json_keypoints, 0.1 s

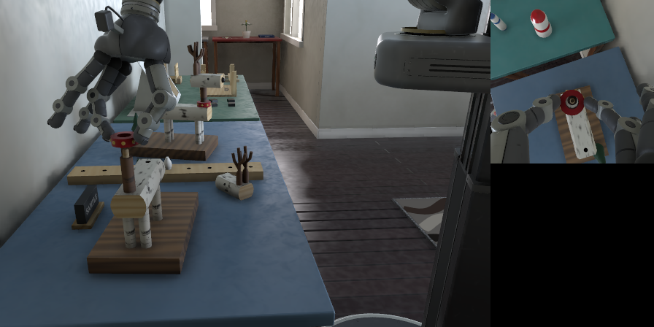R 532 383 256, 0 41 -91, 100 -1 -1, 37, tips 0 -31 176, 30 106 170, 0 29 178, -30 106 170. Camera 164 927 438, 28 -89 -36, -96 -30 0
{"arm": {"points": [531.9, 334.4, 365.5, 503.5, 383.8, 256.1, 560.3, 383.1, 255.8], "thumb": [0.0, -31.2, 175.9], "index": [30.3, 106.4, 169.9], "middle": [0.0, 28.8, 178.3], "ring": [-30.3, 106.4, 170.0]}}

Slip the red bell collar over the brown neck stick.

{"arm": {"points": [531.8, 333.6, 363.3, 511.1, 382.9, 253.8, 552.6, 382.4, 253.7], "thumb": [0.0, -27.0, 174.7], "middle": [0.0, 23.1, 176.8], "ring": [-30.3, 106.5, 170.0]}}
